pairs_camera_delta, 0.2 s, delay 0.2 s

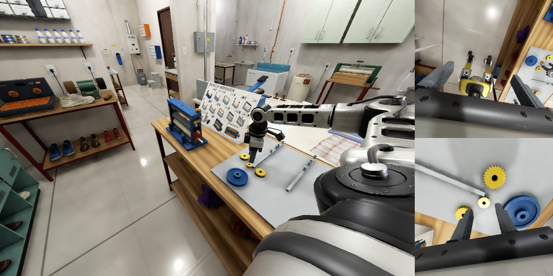R 198 83 620, 0 83 56, -24 55 -80, 43. L -245 -132 128, 0 82 57, 77 -36 53, 110. Base. Head -40 34. Camera 494, 0 -83 -56

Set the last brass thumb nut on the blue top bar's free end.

R: position x=-1 y=+12 z=+9 rotation rx=+0.0 ry=-2.7 rz=-1.3 | L: position x=+0 y=+0 z=+0 | base forward=+0 left=+0 turn_left=+0.0
